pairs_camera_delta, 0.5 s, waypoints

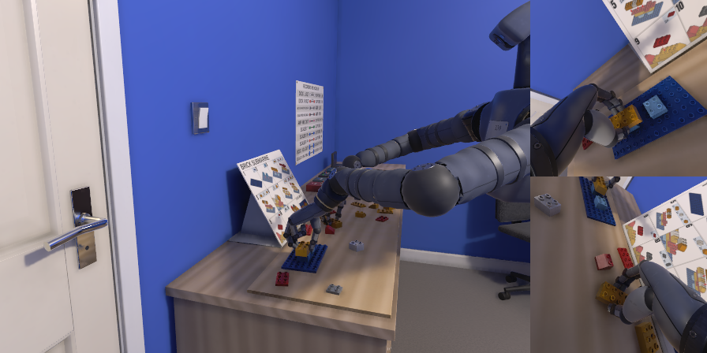R 247 161 1358, 1 98 18, -85 10 -52, 25, tips 14 26 124, 22 66 126, 7 66 125, -10 43 56, -22 42 51. L 107 194 1038, 1 98 18, 95 5 -31, 25, tips 16 -26 124, 25 -66 125, 8 -66 125, -10 -43 56, -22 -42 51. Base. Camera 440, -1 -98 -18

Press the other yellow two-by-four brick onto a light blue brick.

R: position x=-2 y=-6 z=-3 grip=-15 thumb thumb_x=+3 thumb_y=+38 thumb_z=-16 index index_x=-1 index_y=-20 index_z=-8 middle middle_x=-2 middle_y=-18 middle_z=-8 ring ring_x=+0 ring_y=-1 ring_z=+0 little little_x=+1 little_y=+0 little_z=+0 | L: position x=+0 y=+11 z=+2 rotation rx=+0.0 ry=+0.2 rz=-0.1 grip=-15 thumb thumb_x=+3 thumb_y=-30 thumb_z=-11 index index_x=-2 index_y=+13 index_z=-4 middle middle_x=-2 middle_y=+15 middle_z=-6 ring ring_x=+0 ring_y=+0 ring_z=+0 little little_x=+1 little_y=+1 little_z=+1 | base forward=+0 left=+0 turn_left=+0.0
